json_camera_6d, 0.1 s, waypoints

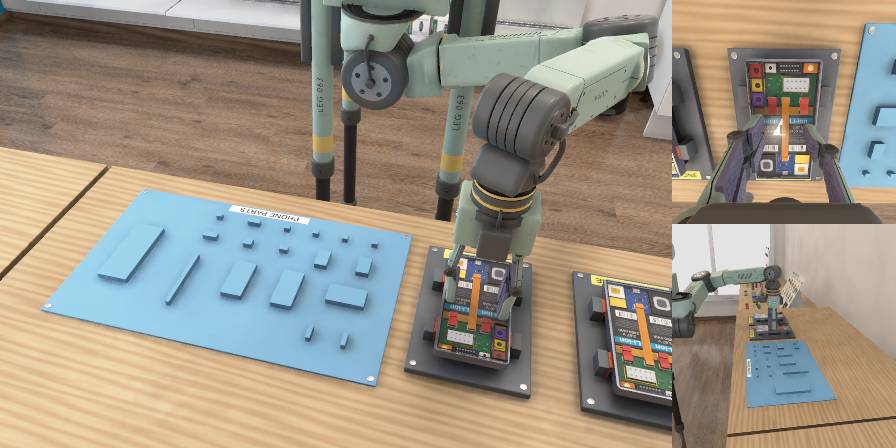R 176 84 694, 0 76 65, -97 -16 20, 50. Camera 1433, 0 -75 -66
{"arm": {"position": [0.176, 0.084, 0.694], "rotation": [-0.256, 0.633, -0.731, -0.967, -0.164, 0.196], "gripper": 0.050}}

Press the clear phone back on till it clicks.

{"arm": {"position": [0.176, 0.099, 0.707], "rotation": [-0.256, 0.639, -0.726, -0.967, -0.168, 0.193], "gripper": 0.050}}
